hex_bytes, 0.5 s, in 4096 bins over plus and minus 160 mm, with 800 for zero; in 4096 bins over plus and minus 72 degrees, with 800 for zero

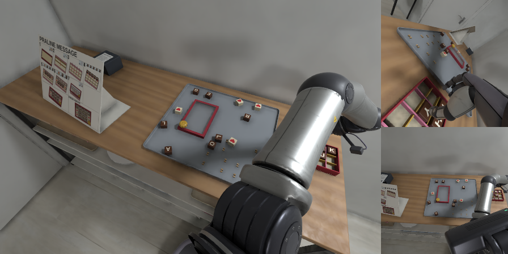R 412 560 370, -3 100 2, -91 -4 42, 28, tips 12 11 105, 13 67 105, 5 37 61, -8 34 55. Base. Head -46 52. Camera 1426, 0 78 62, 100 0 0

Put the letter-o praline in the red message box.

9F7D15831807800832A62800800800800800800800800800800800800800800800800800
